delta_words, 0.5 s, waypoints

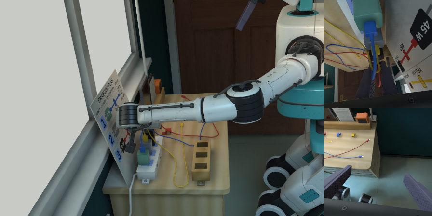R 293 432 1611, -52 85 -6, 17 17 97, 128. L -111 600 1103, 8 57 82, -99 -4 12, 15. Camera 709, -5 44 90, 99 10 0

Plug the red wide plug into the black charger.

R right 0 L left 1 down 6 near 2 tipaway 1 tipright 2 close 15
